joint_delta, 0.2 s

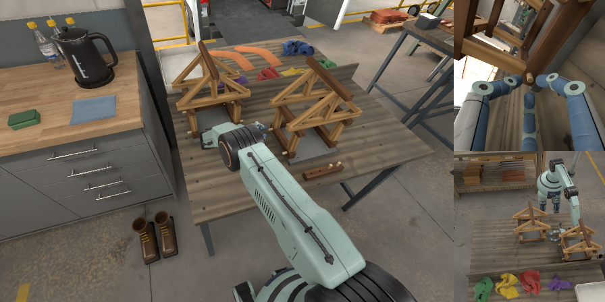R joints -8 81 51 -81 90 -40, 605 -154 836, 2 -99 -13, 0 13 -99, 24, tips 0 -20 147, 17 10 146, -18 10 146. Torso joints 283. Base. Head -17 53. Camera 43 188 1526, 58 -18 -80, -30 -96 0

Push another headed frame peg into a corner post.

R476453585518512540501t500500500i500500500m500500500 B500500500 E500500
